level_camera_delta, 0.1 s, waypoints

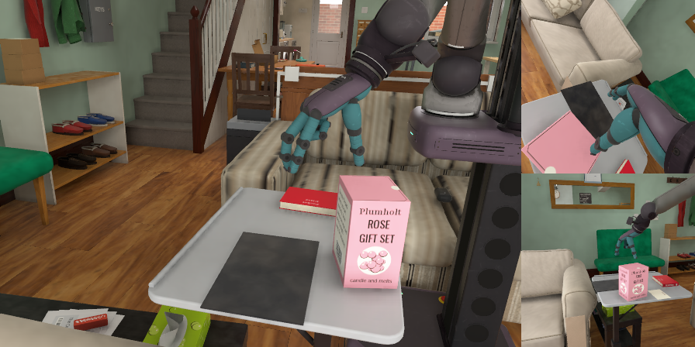R 106 196 612, -1 100 0, -95 -1 -31, 96, tips 15 -12 123, 23 106 124, 6 106 125, -10 40 66, -21 39 60. Camera 698, 1 34 94, 100 -2 0

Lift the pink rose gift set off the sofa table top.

R559499497500528500500t500500500i499500500m499500500r500500500l500500500
